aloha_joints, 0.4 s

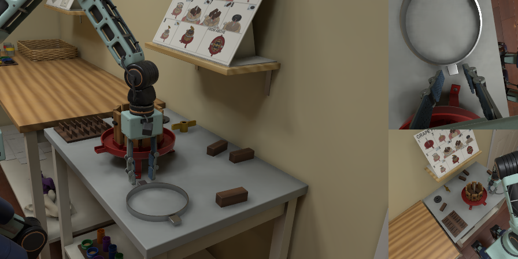R joints 11 38 -29 110 28 39 33, 417 -259 40, 0 0 -100, -100 0 0, 47. Torso joints 294. Base. Camera 19 -1106 550, 51 77 -37, 84 -54 5
[0.188, 0.670, -0.504, 1.915, 0.495, 0.679, 0.582, 0.34, 0.294, 0.000, 0.000, 0.000]

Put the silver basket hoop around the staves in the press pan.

[0.204, 0.696, -0.483, 1.920, 0.515, 0.646, 0.566, 0.34, 0.294, 0.000, 0.000, 0.000]
